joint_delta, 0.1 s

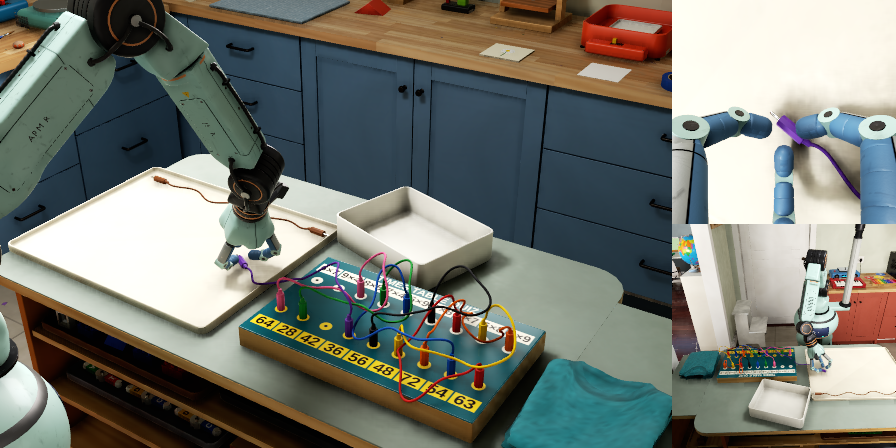R joints 18 35 109 62 36 49, 487 -39 827, 26 42 -87, -45 -75 -50, 24, tips 0 -20 133, 17 10 133, -17 10 133. Torso joints 248. Base. Camera -552 -984 1669, 71 50 -49, 57 -82 -2

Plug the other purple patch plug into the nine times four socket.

R500506499507497492501t500500500i500500500m500500500 B500500500
